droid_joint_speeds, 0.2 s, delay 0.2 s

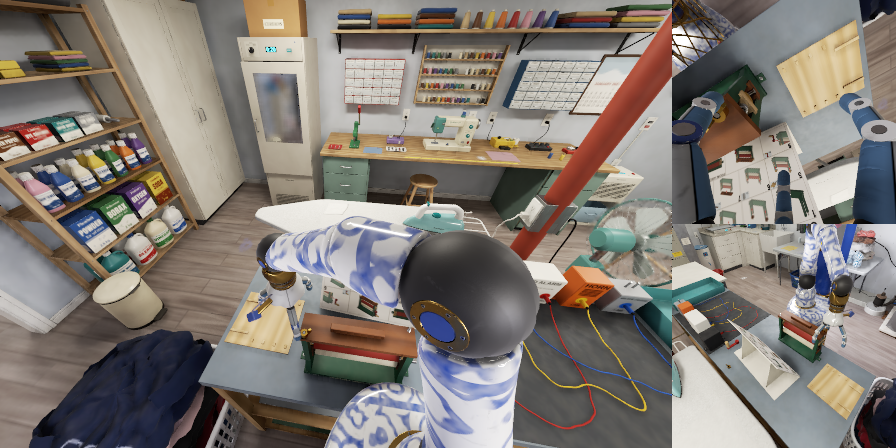R joints -36 14 18 112 -10 48 30, 335 334 1064, 12 7 -99, 86 50 14, 139, tips 0 -80 146, 66 38 147, -66 38 147. Torso joints 589. Base. Camera 24 163 1625, 77 11 -63, 14 -99 0

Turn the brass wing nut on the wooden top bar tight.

[0.17, -0.14, -0.03, 0.18, 0.09, -0.07, -0.24, 0.05, 0.000, 0.015, 0.000, 0.000, 0.000, 0.000, 0.000, 0.000, 0.000, 0.000, -0.001, 0.000, 0.00]
